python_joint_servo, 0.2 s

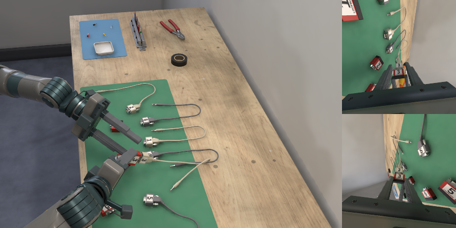R joints 40 20 -14 84 -106 68 68, 790 -126 84, 49 79 -37, -49 -10 -87, 39. L joints 49 14 -50 90 -151 45 131, 808 -72 75, 72 -58 -37, 51 8 86, 47. Torso joints 667. Camera 712 -878 908, 18 73 -66, 98 -21 4
right.servo_j([0.706, 0.352, -0.239, 1.468, -1.842, 1.179, 1.193])
right.gripper.move(0.039)
left.servo_j([0.863, 0.251, -0.873, 1.571, -2.635, 0.787, 2.280])
left.gripper.move(0.047)
torso.move(0.667)

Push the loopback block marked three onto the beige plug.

right.servo_j([0.729, 0.372, -0.289, 1.490, -1.898, 1.194, 1.149])
right.gripper.move(0.029)
left.servo_j([0.932, 0.298, -0.898, 1.661, -2.542, 0.986, 2.315])
